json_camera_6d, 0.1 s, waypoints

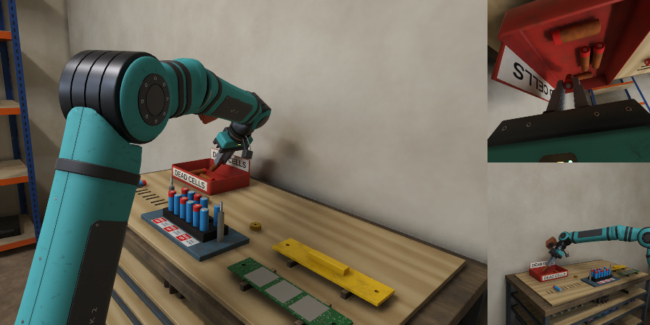R -74 -6 1136, -44 62 65, -75 14 -65, 17. Base. Camera 377, 5 -96 -26
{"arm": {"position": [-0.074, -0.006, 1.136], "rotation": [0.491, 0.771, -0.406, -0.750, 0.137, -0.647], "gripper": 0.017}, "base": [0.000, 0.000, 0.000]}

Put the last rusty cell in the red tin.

{"arm": {"position": [-0.075, 0.010, 1.140], "rotation": [0.489, 0.773, -0.404, -0.750, 0.137, -0.646], "gripper": 0.008}, "base": [0.000, 0.000, 0.000]}
